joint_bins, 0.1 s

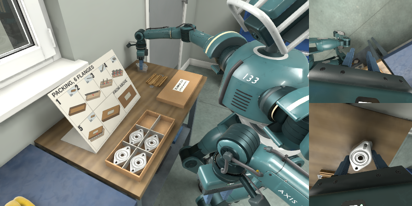R joints 58 83 -67 55 93 -80 -15, 350 -695 35, 1 1 -100, -24 -97 -1, 63. L joints 90 79 -73 133 102 -102 -34, 310 298 180, 0 0 -100, 100 0 0, 36. Torso joints 255. Base. Camera 515 496 679, -16 -76 -63, -98 21 0

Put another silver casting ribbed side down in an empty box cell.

129 129 129 129 127 126 129 124 128 128 128 128 128 128 128 84 128 128 128 128
